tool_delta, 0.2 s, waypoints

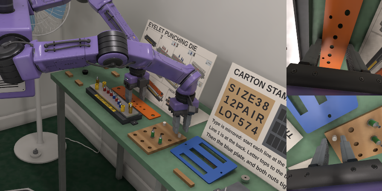R 201 854 1302, 0 100 0, -94 0 -35, 30. L 34 889 1551, 0 100 0, 82 0 58, 57. Base. Camera 902, 4 49 87, 100 -8 0

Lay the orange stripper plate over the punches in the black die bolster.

R500500500500500500500 L500500493500500500491 B500500500
